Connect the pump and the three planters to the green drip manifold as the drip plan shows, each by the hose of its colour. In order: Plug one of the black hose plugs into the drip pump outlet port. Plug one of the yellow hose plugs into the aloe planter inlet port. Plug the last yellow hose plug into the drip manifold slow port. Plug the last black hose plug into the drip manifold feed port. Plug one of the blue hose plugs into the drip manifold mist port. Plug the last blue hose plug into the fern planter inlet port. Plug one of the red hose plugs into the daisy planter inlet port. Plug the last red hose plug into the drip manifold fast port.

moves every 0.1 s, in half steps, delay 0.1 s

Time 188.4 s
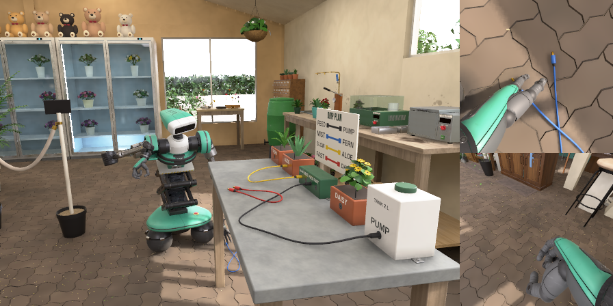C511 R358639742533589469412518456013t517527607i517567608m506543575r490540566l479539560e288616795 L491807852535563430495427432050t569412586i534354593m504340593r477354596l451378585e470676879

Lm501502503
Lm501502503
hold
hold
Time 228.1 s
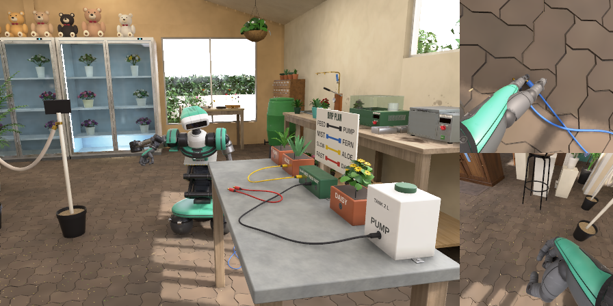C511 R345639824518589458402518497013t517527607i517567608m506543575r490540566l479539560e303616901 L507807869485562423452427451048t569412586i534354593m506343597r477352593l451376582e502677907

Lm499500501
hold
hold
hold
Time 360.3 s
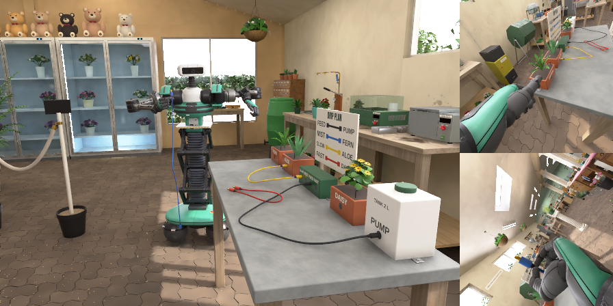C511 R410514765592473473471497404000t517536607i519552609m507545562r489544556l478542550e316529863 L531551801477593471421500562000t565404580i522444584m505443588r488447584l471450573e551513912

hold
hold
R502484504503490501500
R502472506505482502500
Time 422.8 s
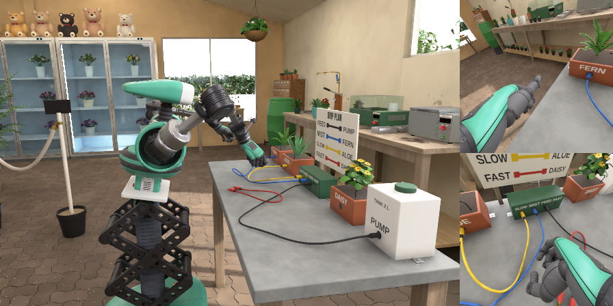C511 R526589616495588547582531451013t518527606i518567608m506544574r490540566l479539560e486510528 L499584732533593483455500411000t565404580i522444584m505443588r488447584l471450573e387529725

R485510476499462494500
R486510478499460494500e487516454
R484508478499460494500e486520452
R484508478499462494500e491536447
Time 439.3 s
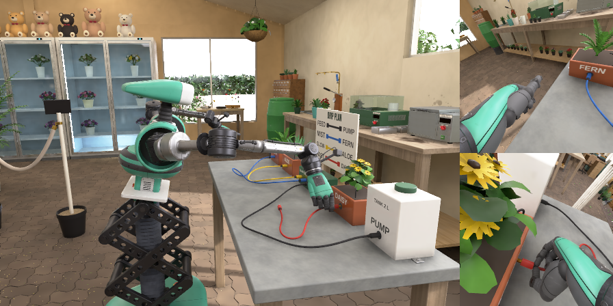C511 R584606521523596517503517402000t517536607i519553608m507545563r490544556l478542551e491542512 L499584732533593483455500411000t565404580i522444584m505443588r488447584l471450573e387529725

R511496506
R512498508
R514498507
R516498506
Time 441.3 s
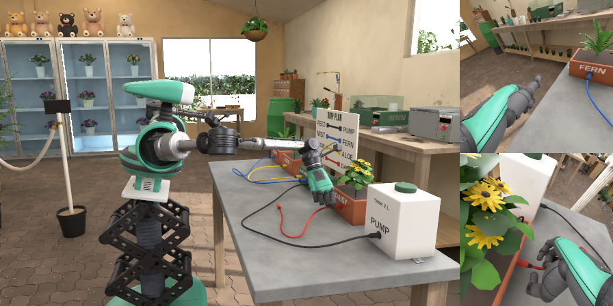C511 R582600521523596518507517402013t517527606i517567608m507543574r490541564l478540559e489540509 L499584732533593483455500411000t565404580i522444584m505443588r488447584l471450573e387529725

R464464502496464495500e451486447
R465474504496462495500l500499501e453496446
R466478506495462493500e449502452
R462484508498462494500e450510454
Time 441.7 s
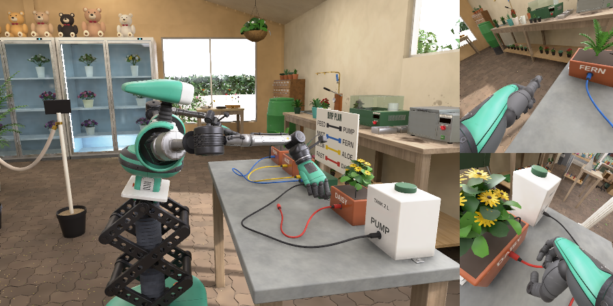C511 R575594522522595521533513406012t517528606i517567607m507543574r490541566l478539560e478538498 L499584732533593483455500411000t565404580i522444584m505443588r488447584l471450573e387529725

R460486508498462494500e449514457
R461490510497464493500e448516459
R462496512499464492500e447520464
R462498514499462494500e448522466
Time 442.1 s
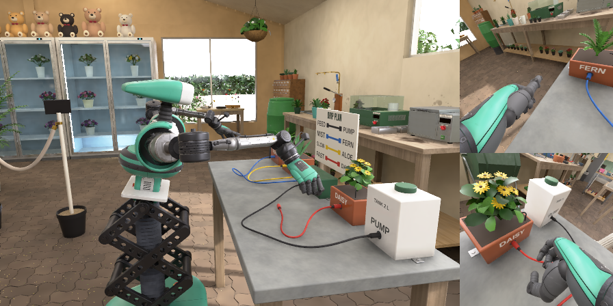C511 R566592525520595526560509420012t517528606i517566607m507543574r490541566l478539560e468541490 L499584732533593483455500411000t565404580i522444584m505443588r488447584l471450573e387529725

R460504513499462494500
R462506514499462492500
R462508514499462494500
R462510514499462494500
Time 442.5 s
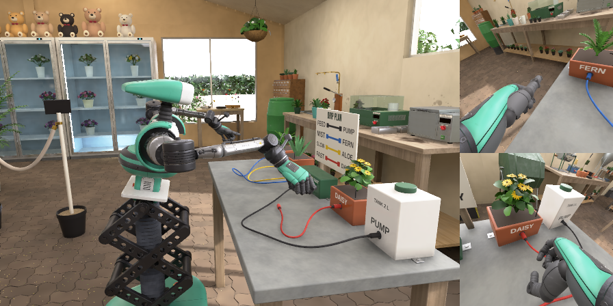C511 R558593528517594530580505440012t517528606i517566607m507543574r490541566l478539560e457547484 L499584732533593483455500411000t565404580i522444584m505443588r488447584l471450573e387529725

R462512514501464493500
R464514513501464493500
R466514512501462493500
R466516512502462495500
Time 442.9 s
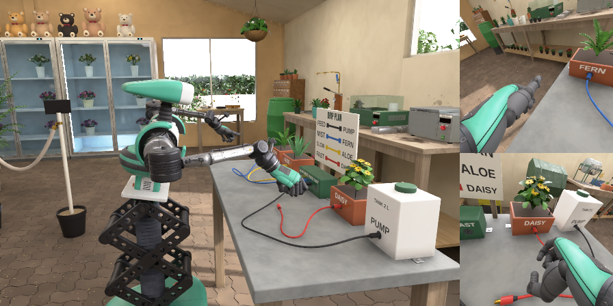C511 R551596531513593534592501460012t517528606i517566607m507543574r490541566l478539560e447553481 L499584732533593483455500411000t565404580i522444584m505443588r488447584l471450573e387529725

R466520512504462494500
R468522512504462494500
R468524512504464494500e466522497
R470524511505466496500e473522498
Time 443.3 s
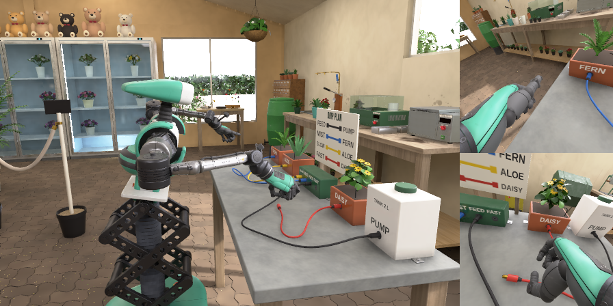C511 R543601534506591540599498489012t517528606i517566607m507543574r490541566l478539560e439557480 L499584732533593483455500411000t565404580i522444584m505443588r488447584l471450573e387529725

R472524512503472497500
R476524510501482497500
R485516506501490497500
R494506501
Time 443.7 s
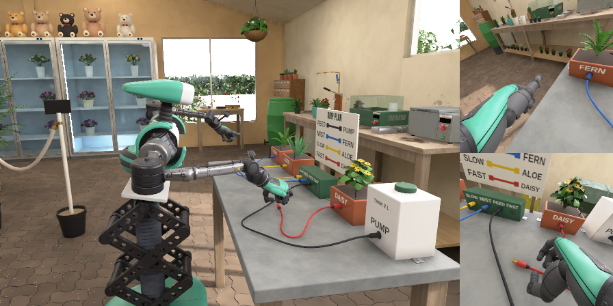C511 R539605536503591542600496501012t517528606i517566607m507543574r490541566l478539560e436559479 L499584732533593483455500411000t565404580i522444584m505443588r488447584l471450573e387529725

hold
hold
R507516510501502502500
R512530519
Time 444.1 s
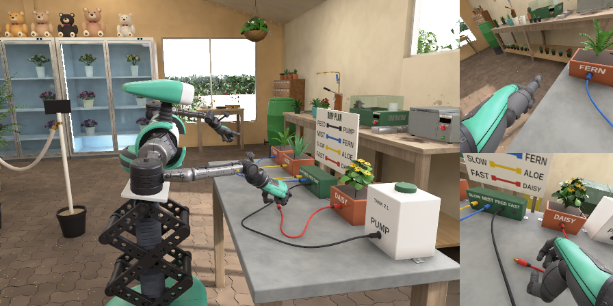C511 R540607537503590543600497501012t517528606i517566607m507543574r490541566l478539560e436559479 L499584732533593483455500411000t565404580i522444584m505443588r488447584l471450573e387529725

R512538519500504500500
R509534511
R504528505
R501520502
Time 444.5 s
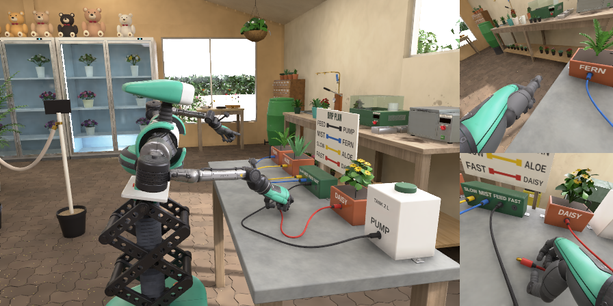C511 R541613539504591542600496499012t517528606i517566607m507543574r490541566l478539560e440557480 L499584732533593483455500411000t565404580i522444584m505443588r488447584l471450573e387529725

R500510500
hold
hold
Rt500502500i500497500
Rt500505500i500495500
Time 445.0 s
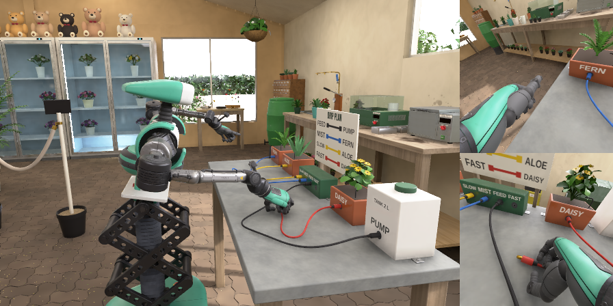C511 R541615539504591542600496499012t517528606i517566608m507543574r490541566l478539560e441557480 L499584732533593483455500411000t565404580i522444584m505443588r488447584l471450573e387529725

hold
Ri500495500
Ri500495500
Rt500501500i500495500
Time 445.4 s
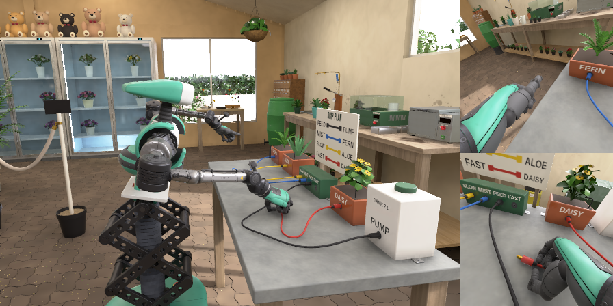C511 R541615539504591542600496499004t517533606i518560608m507543574r490541566l478539560e441557480 L499584732533593483455500411000t565404580i522444584m505443588r488447584l471450573e387529725

Rt501502500i501495500
Rt501503500i501495500
Rt500504500i501495500
Ri500496500
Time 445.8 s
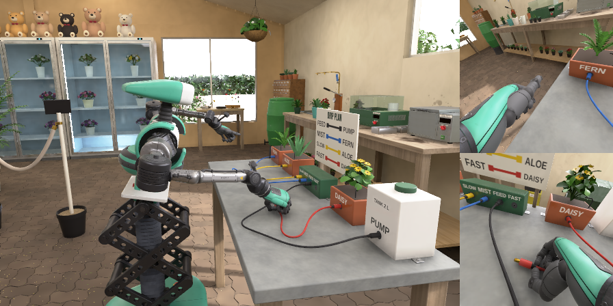C511 R541615539504591542600496499000t518535607i519554608m507543574r490541566l478539560e441557480 L499584732533593483455500411000t565404580i522444584m505443588r488447584l471450573e387529725

Rt500503498i500496498
Rt501504497i501495497m500500499r500500499l501501498
Rm500500498r500500498
Rt500505497i501494497m500500497l500501498
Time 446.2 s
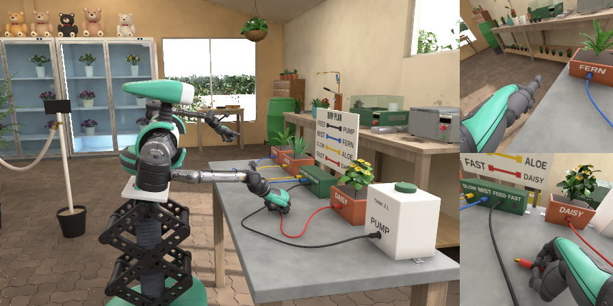C511 R541615539504591542600496499000t518535606i519553608m507544572r490541564l479540558e441557480 L499584732533593483455500411000t565404580i522444584m505443588r488447584l471450573e387529725

R500498500t500506497r500500498l500500498
R499486498t500507497i501493496m500500498
R498472496
R499460494t501509496i502492495r500500499
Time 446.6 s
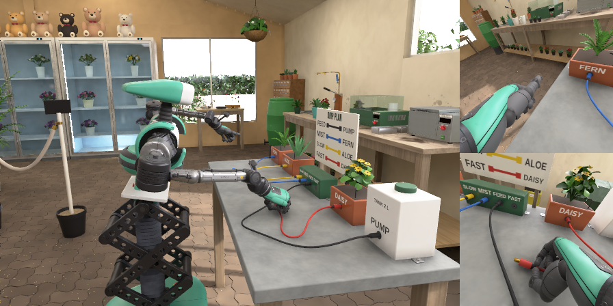C511 R541612539504591542600496499000t518535607i519553608m507544570r490541563l479539557e440557480 L499584732533593483455500411000t565404580i522444584m505443588r488447584l471450573e387529725

R499458494
R500470496t501510495i502491494m500500498r500501498l500501499
Rt501511494i499490493m500500497r500501498l500501498
Rt502511494i501489493m500500497r500500497l501501498
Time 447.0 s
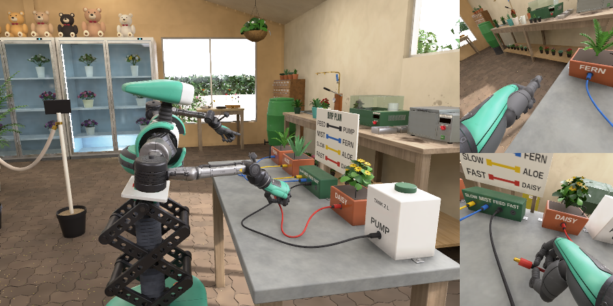C511 R541606538504590542600496499000t517536607i519553608m507544568r490541561l478540555e439557480 L499584732533593483455500411000t565404580i522444584m505443588r488447584l471450573e387529725

Rt502512494m500500497r500500497l500501498
Rt502512493m500500497l500501498
hold
R500496504499504503500i502488492m500501498r500501498l500501498
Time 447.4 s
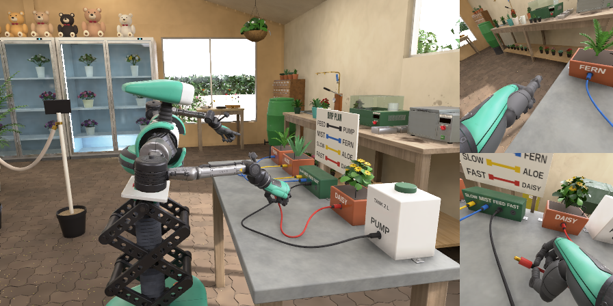C511 R541606538504590542600496499000t517536607i520553609m507544565r490541558l478541553e439557480 L499584732533593483455500411000t565404580i522444584m505443588r488447584l471450573e387529725

R499494513498514505500
R501490523497524508500
R502488530498530512500
R504484535498534512500t502513493i503488492r499501499
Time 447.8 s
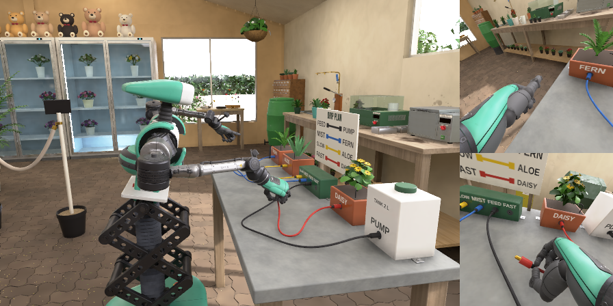C511 R542605542505591540599502484000t517536607i519552609m507545563r490542556l478542551e443556480 L499584732533593483455500411000t565404580i522444584m505443588r488447584l471450573e387529725

R502486536498536512500t502516491i503486490
R502488536499536513500t503517490i504484489
R504488535501534513500t503518489i504483488
R504490535501534513500i504483487l501499500
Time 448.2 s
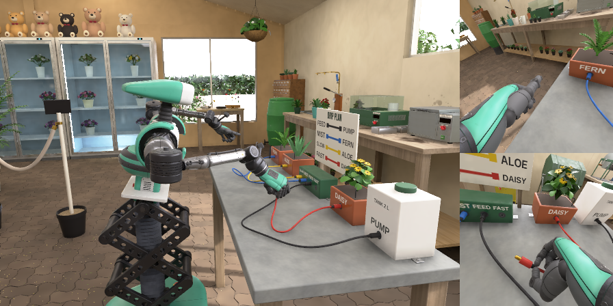C511 R542602549507592538591509460000t517536607i519552609m507545563r490543556l478542551e453551482 L499584732533593483455500411000t565404580i522444584m505443588r488447584l471450573e387529725

R502492536501536513500t503519488i504482486r500500501
R502494536501536513500t503518489i504483488
R502494536504536514500i504484488m500500499r500501500e558466529
R502498536506536513500t502513493i503488492m500501499r500501499l500501499e556466535
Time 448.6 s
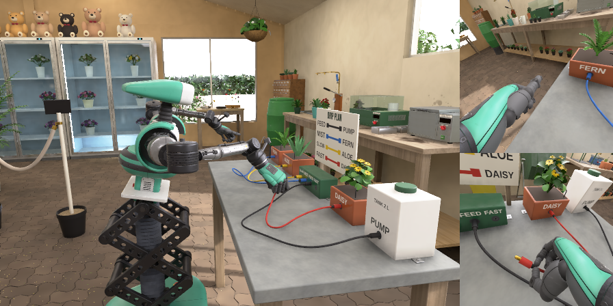C511 R543601556508593537576518438000t517536607i519552609m507545563r490543557l478541551e465545488 L499584732533593483455500411000t565404580i522444584m505443588r488447584l471450573e387529725

R504498535506534513500t502514492i503487491
R504502535506534513500t502513493i503488492
R506502534506534513500
R512504532507536512500
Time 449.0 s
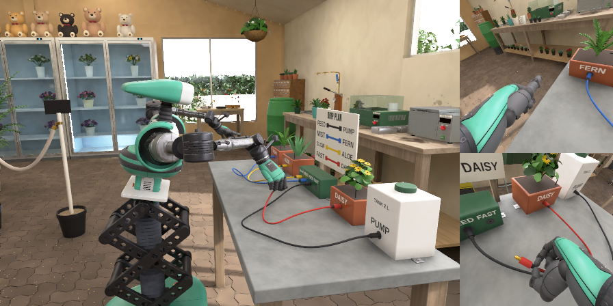C511 R545601564510592538554527420000t517536607i519552609m507546562r490544556l478542550e476540495 L499584732533593483455500411000t565404580i522444584m505443588r488447584l471450573e387529725

R515506530507536512500
R520506526508536509500
R523508523508534509500e533488536
R525510518510534509500
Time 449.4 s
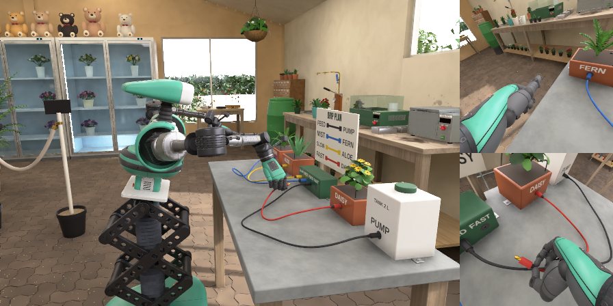C511 R548602568513591539533533412000t517536607i519552609m507546562r490544556l478542550e484538504 L499584732533593483455500411000t565404580i522444584m505443588r488447584l471450573e387529725

R526510515510534509500
R530512513509534507500
R538514512509530507500
R541514509508520503500
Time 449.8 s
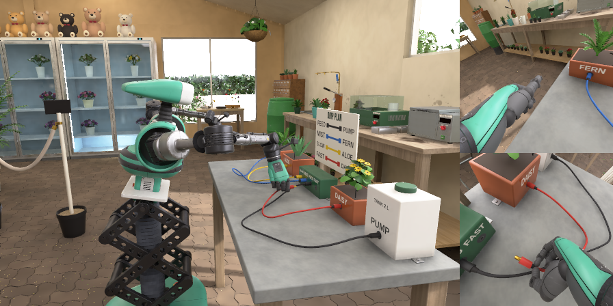C511 R555605571519589542509541409000t517536607i519552609m507546562r490544556l478542550e490539511 L499584732533593483455500411000t565404580i522444584m505443588r488447584l471450573e387529725

R535514507
R526508504500502500500
hold
R503500501
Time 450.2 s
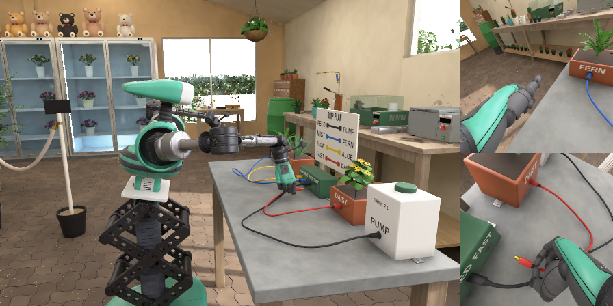C511 R561607572519589542505542409000t517536607i519552609m507546562r490544556l478542550e493540514 L499584732533593483455500411000t565404580i522444584m505443588r488447584l471450573e387529725

hold
hold
R514498503501498497500
R530498504
R541498504501496497500
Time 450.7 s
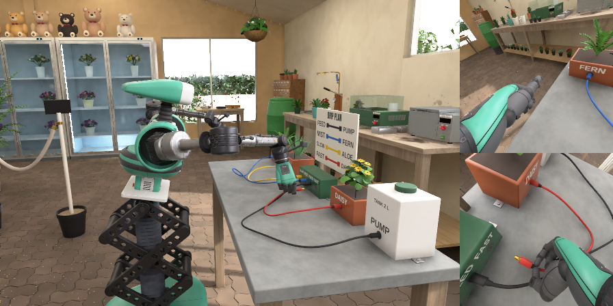C511 R564607573520588543507542410000t517536607i519552609m507546562r490544556l478542550e494541516 L499584732533593483455500411000t565404580i522444584m505443588r488447584l471450573e387529725

R544498505
R537496504501496497500e512496523
R526498504t502514492i503487491
R512498502499498498500t502513493i503488492
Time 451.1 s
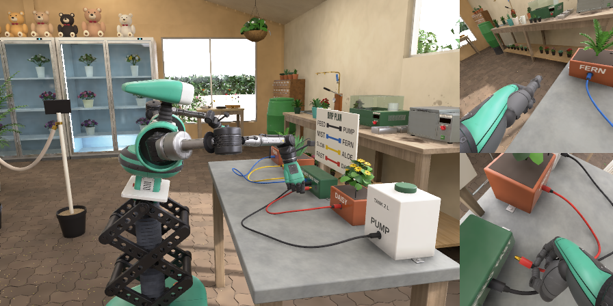C511 R571607574520588544510543410000t517536607i519552609m507546562r490544556l478542550e496541520 L499584732533593483455500411000t565404580i522444584m505443588r488447584l471450573e387529725

R503498501
hold
hold
R500494496500494500500
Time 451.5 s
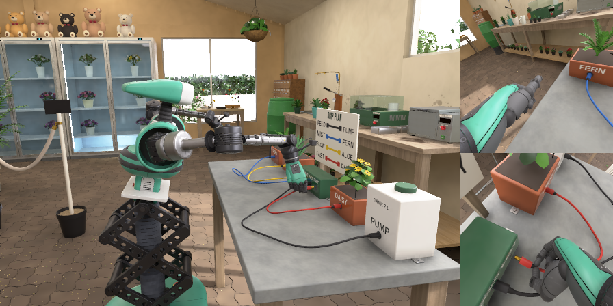C511 R572606574520588543510542410000t517536607i519552609m507546562r490544556l478542550e496541521 L499584732533593483455500411000t565404580i522444584m505443588r488447584l471450573e387529725

R502490495500488500500
R502492495500490500500
hold
hold
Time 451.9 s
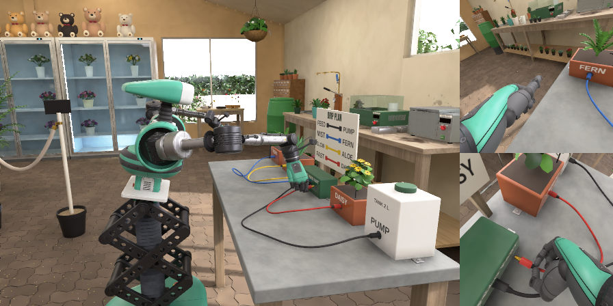C511 R572605573517588545515542411000t517536607i519552609m507546562r490544556l478542550e496541519 L499584732533593483455500411000t565404580i522444584m505443588r488447584l471450573e387529725

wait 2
R500498500
R503498501
R505498502
R508498503
R510498502
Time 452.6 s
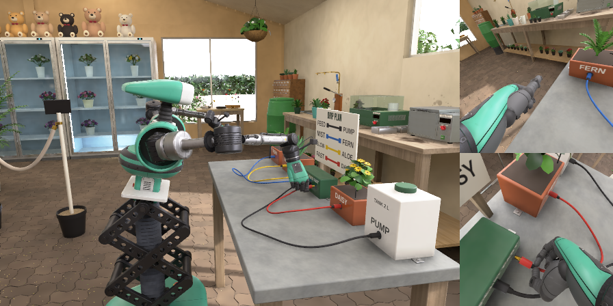C511 R573605573517588545515542411000t517536607i519552609m507546562r490544556l478542550e496541520 L499584732533593483455500411000t565404580i522444584m505443588r488447584l471450573e387529725

R512500502
R510500502
R512498502500500500500
R514496503t502515492i503486490
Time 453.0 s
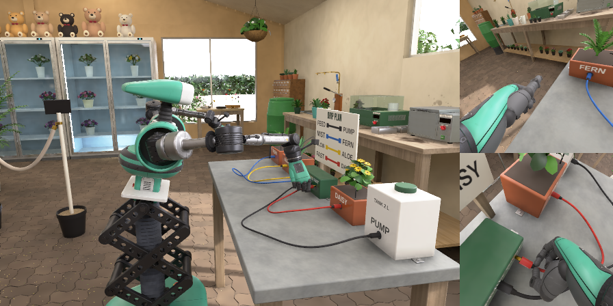C511 R574605574516588545515542411000t516536607i519553609m507546562r490544556l478542550e497541522 L499584732533593483455500411000t565404580i522444584m505443588r488447584l471450573e387529725

R517498504t504517490i504484488
R519498505t505519488i505482486
R521498504t506521486i505480483
R523498503t507523485i506478482
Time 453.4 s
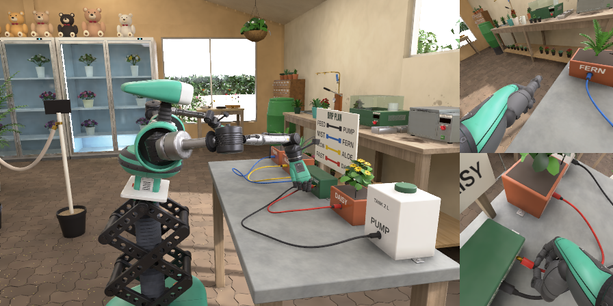C511 R575605574516588544515542411000t513537607i519553609m507546562r490544556l478542550e498541523 L499583732533593483455500411000t565404580i522444584m505443588r488447584l471450573e387529725

R526498504t508523484i506477481
R528496505
R531494506
hold
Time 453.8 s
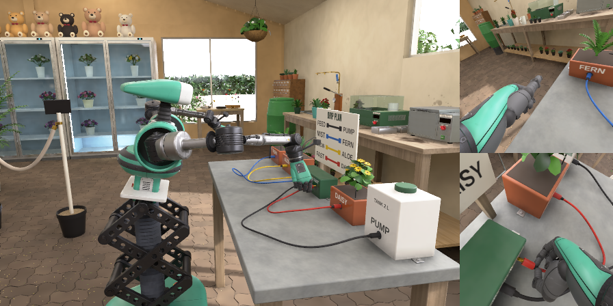C511 R576606574516588544515542411000t512537607i519553610m507546562r490544556l478542550e498542524 L498583731533593483455500411000t565404580i522444584m505443588r488447584l471450573e387529725

R531492506
hold
hold
hold
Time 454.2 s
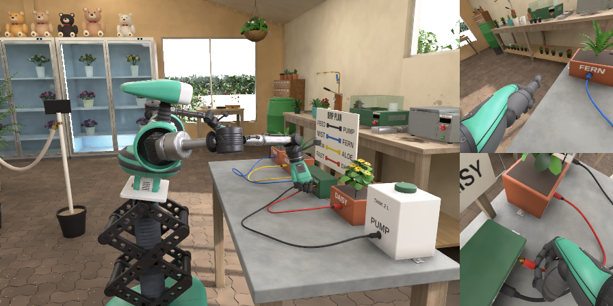C511 R576606574516588544515542410000t512538607i519553610m507546562r490544556l478542550e498542525 L498583732533593483455500411000t565404580i522444584m505443588r488447584l471450573e387529725

R525490507
R518492506
R511494504
R505494502500500500500
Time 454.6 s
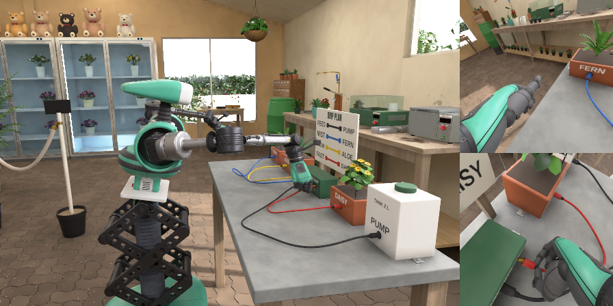C511 R576606574516588544515542411000t512538607i519553610m507546562r490544556l478542550e498542523 L499583732533593483455500411000t565404580i522444584m505443588r488447584l471450573e387529725

R498496501
R494498501
R488500498
R483502496t507522484i505478481
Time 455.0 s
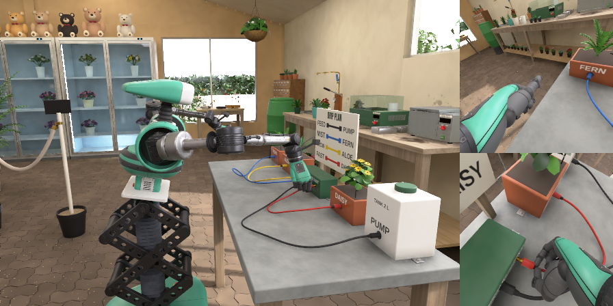C511 R575606574516588544515542411000t513537607i519553610m507546562r490544556l478542550e497542522 L500584732533593483455500411000t565404580i522444584m505443588r488447584l471450573e387529725

R488500497499500503500t506518488i504482485m500500499r500500499
Rt506514492i503486489l500500499
Rt505512493i502487491
Rl500499500
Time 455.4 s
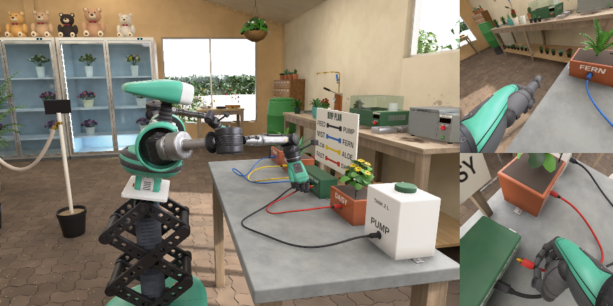C511 R573606573515588544514542410000t514537607i519552610m507546562r490543555l478542550e497542521 L499584732533593483455500411000t565404580i522444584m505443588r488447584l471450573e387529725

Ri502487491m500500501
hold
hold
R498502501500506500500e502494506
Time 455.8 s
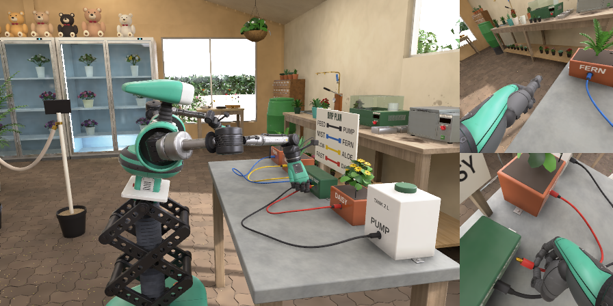C511 R573606573515589544514542410000t514537607i519552610m507546562r490543555l478542550e497542521 L499584732533593483455500411000t565404580i522444584m505443588r488447584l471450573e387529725

R497506503501514502500
R498508505499518503500
R498506505499518503500
R499504503501512502500
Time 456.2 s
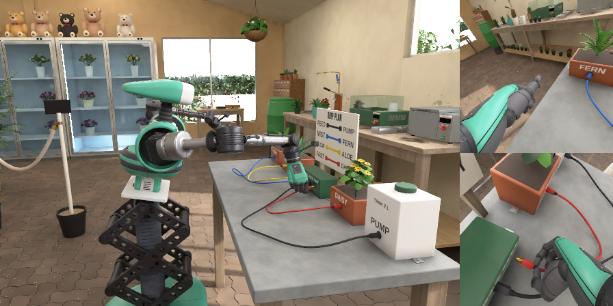C511 R573607574518589542505542409000t514537607i519552610m507546562r490543555l478542550e498541523 L499584732533593483455500411000t565404580i522444584m505443588r488447584l471450573e387529725

hold
hold
hold
R501498502
R501498502499498498500
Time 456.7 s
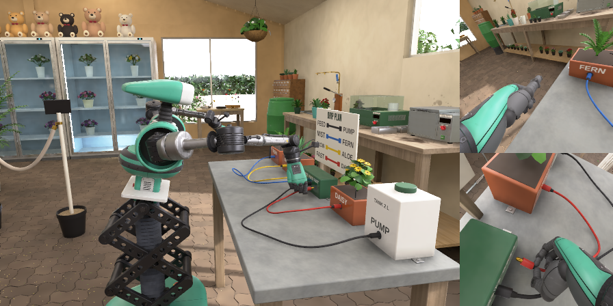C511 R573608574520589542502542409000t514537607i519552610m507546562r490543555l478542550e498542524 L499584732533593483455500411000t565404580i522444584m505443588r488447584l471450573e387529725

R505500502
R509500501
R510500502
R510498502
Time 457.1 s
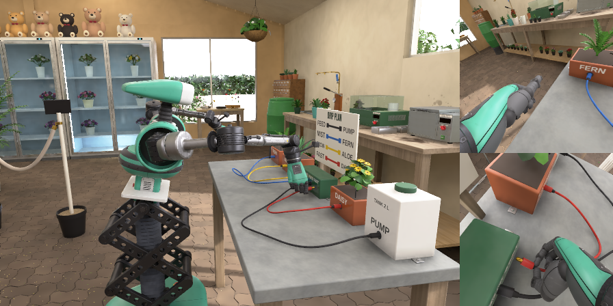C511 R574608575520589542503542409000t514537607i519552610m507546562r490543555l478542550e498542525 L499584732533593483455500411000t565404580i522444584m505443588r488447584l471450573e387529725

R510498502
R509498501
R506496499
R506490498r500500501l501500501
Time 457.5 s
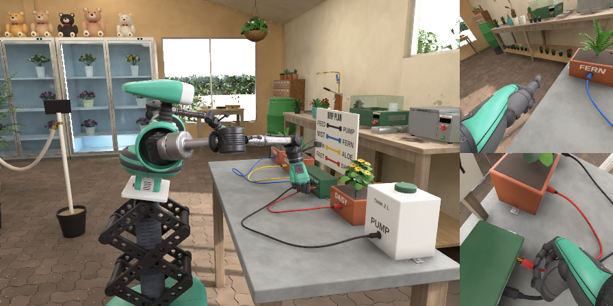C511 R576608575520589542503542409000t514537607i519552610m507546562r490543555l478542550e499542526 L499584732533593483455500411000t565404580i522444584m505443588r488447584l471450573e387529725

R505488496t505515491i503485489
R505488496t505518489i503483487
R508490499t506520487i504481485
R511492500t506522486i505480483
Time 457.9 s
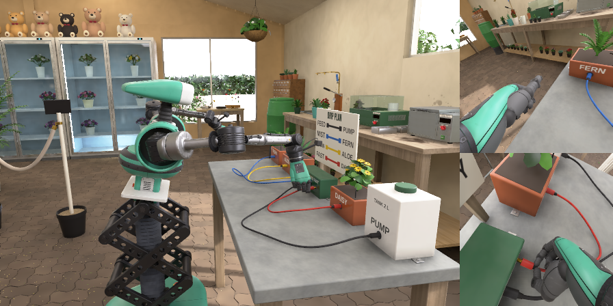C511 R576606574519589542503542409000t514537607i519553610m507546562r490543556l478542551e499542526 L499584732533593483455500411000t565404580i522444584m505443588r488447584l471450573e387529725

R512496503t507523484i505478481
R512498503t507524483i506477480
R514496503
R518494501
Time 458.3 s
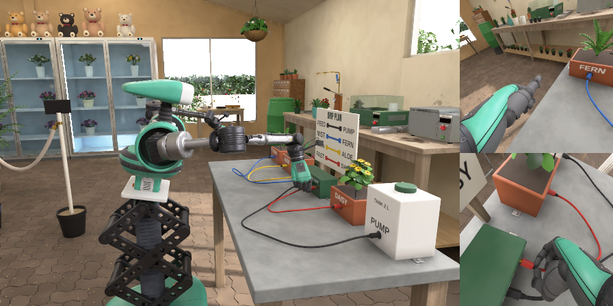C511 R577606575519589541503542409000t513537607i519553610m507546562r490543556l478542551e499542528 L499584732533593483455500411000t565404580i522444584m505443588r488447584l471450573e387529725

R519496503
R519496505
R519496505
hold
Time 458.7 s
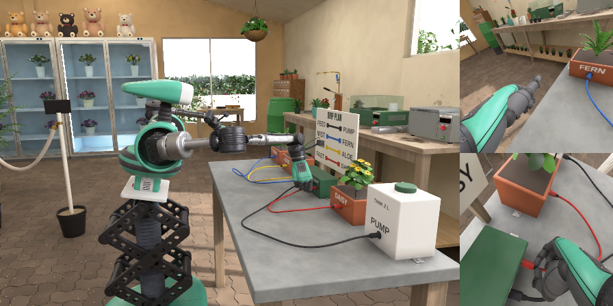C511 R579606575519589541502542409000t512537607i519553610m507546562r490543556l478542551e500543529 L499583732533593483455500411000t565404580i522444584m505443588r488447584l471450573e387529725

hold
R505498502i506477481
R500498500500500500500t507517489i504485487m500499503r500499502l500499501
R498500501t506503497i501501495r500499503l501498506
